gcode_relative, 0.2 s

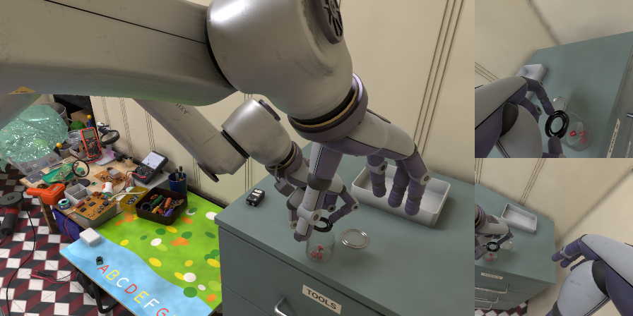R 559 -160 271, 0 0 -100, 100 8 0, 106, tips 16 -12 136, 28 115 137, 5 116 138, -18 116 134. L 671 23 60, 2 0 -100, -98 17 -2, 10, tips 17 -27 114, 25 -76 114, 5 -32 79, -11 -28 70. Camera 295 -425 559, 37 77 -52, 90 -44 -2

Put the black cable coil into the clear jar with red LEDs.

T2 G91 G1 X-5.0 Y-10.1 Z0.3 A0.3 B-0.2 C-1.1 S0.0
T2 M100 (thumb) -0.1 1.2 0.0
T2 M100 (index) 0.0 -1.5 0.1
